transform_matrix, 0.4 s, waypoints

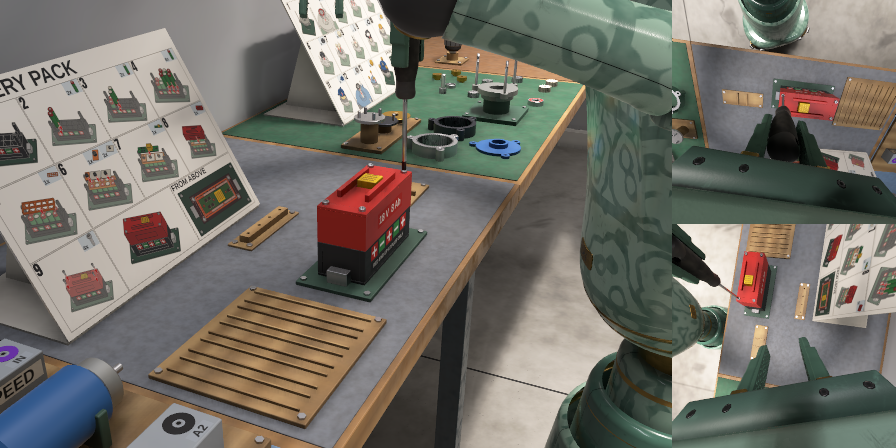R 533 -211 287, 0 42 -91, 100 0 0, 42. L 407 -40 259, 0 1 -100, 46 89 1, 33. Base. Camera 426 915 467, 7 -90 -42, -100 -7 0
right matrix: 0.002 1.000 -0.004 0.533 0.906 0.000 0.423 -0.211 0.423 -0.005 -0.906 0.287; gripper: 0.042
left matrix: -0.888 0.460 0.000 0.407 0.460 0.888 0.012 -0.040 0.006 0.011 -1.000 0.259; gripper: 0.033
base: 0.000 0.000 0.000

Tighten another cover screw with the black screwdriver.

right matrix: 0.002 1.000 -0.004 0.533 0.906 0.000 0.422 -0.211 0.422 -0.005 -0.906 0.287
left matrix: -0.901 0.435 -0.010 0.406 0.434 0.900 0.020 -0.040 0.018 0.014 -1.000 0.271; gripper: 0.023
